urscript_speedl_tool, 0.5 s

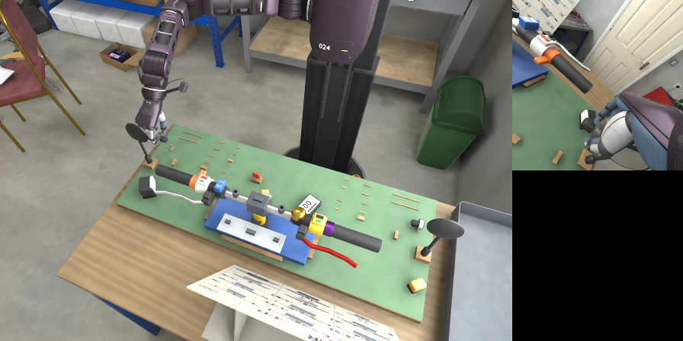R -313 705 651, 1 100 0, -39 0 -92, 15, tips 12 20 104, 12 59 105, 5 38 53, -8 34 48, -18 35 43. Base. Camera 1725, -4 80 59, 100 5 0

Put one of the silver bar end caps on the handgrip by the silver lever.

speedl(in_tool([0.018, 0.150, 0.031, -0.01, -0.01, 0.00]), a=5)
rq_move(253)
set_thumb([0.000, 0.000, 0.000])
set_index([0.000, 0.000, 0.000])
set_middle([0.000, 0.001, -0.002])
set_ring([-0.002, 0.002, -0.002])
set_little([0.000, 0.000, 0.000])
set_base([0.000, 0.000, 0.000])
